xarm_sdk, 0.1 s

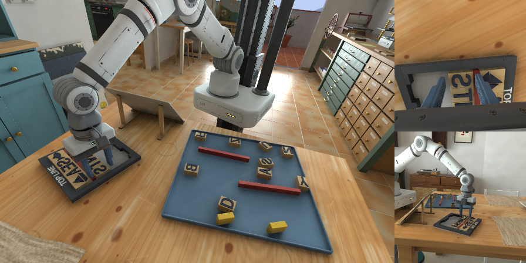R 708 -35 37, 0 0 -100, 100 -4 0, 50. Base. Camera 865 386 460, -68 -43 -59, -58 81 8
arm.set_servo_cartesian([708.0, -34.8, 36.9, 179.9, -0.2, 87.6])
arm.set_gripper_position(389)
base.move(0.0, 0.0, 0.0)

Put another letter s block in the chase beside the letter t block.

arm.set_servo_cartesian([710.4, -34.2, 44.1, 179.9, -0.2, 87.6])
arm.set_gripper_position(431)
